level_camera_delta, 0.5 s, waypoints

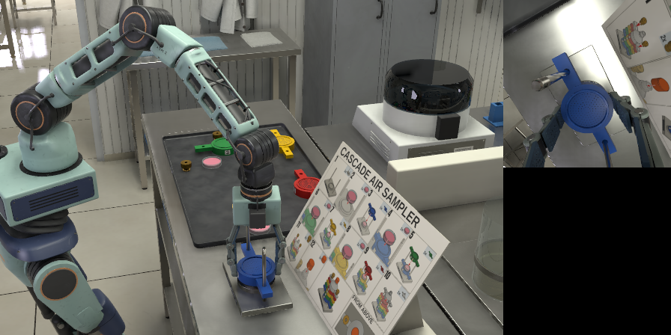R -2 853 1163, -1 100 1, 100 1 5, 80. Base. Camera 910, -1 47 88, 100 1 0

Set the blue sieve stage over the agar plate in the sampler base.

R500508499500500500488 B500500500
